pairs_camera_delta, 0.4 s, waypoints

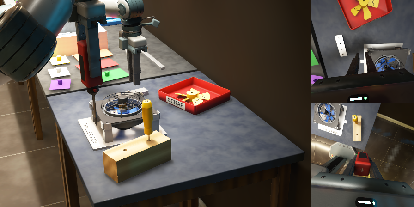R -154 -84 1186, 4 90 43, 50 35 -79, 42. L -71 -82 1751, 4 91 42, 46 36 -81, 23. Base. Camera 777, -3 -91 -42

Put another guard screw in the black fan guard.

R: position x=+0 y=-1 z=+0 rotation rx=-0.1 ry=+0.0 rz=+0.0 grip=-10 | L: position x=-27 y=+0 z=+107 rotation rx=+0.0 ry=-0.1 rz=+0.1 | base forward=+0 left=+0 turn_left=+0.0
